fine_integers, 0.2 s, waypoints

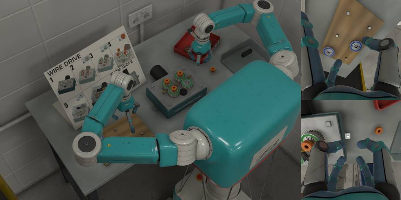R 393 -173 147, 0 1 -100, -82 -57 0, 37, tips 0 -25 123, 25 0 123, 0 25 123, -25 0 123. L 378 273 149, 1 0 -100, -33 -94 0, 60, tips 0 36 123, 90 0 114, 0 -37 123, -96 0 109. Base. Camera -376 769 1453, 46 -38 -80, -66 -76 -1
39289,-17320,14717,-27811,14461,62,3672,0,-2514,12287,2509,0,12294,0,2498,12325,-2508,0,12298,37776,27276,14888,30963,-5252,151,5954,0,3632,12295,9015,0,11371,0,-3662,12276,-9614,0,10868,0,0,0

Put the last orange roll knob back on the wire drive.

38932,-22308,13717,-30258,8235,97,3673,0,-2582,12340,2585,0,12253,0,2540,12345,-2534,0,12302,37788,27159,14817,31014,-5070,100,5959,0,3643,12219,9461,0,10974,0,-3638,12297,-9609,0,10878,-2,-1,1
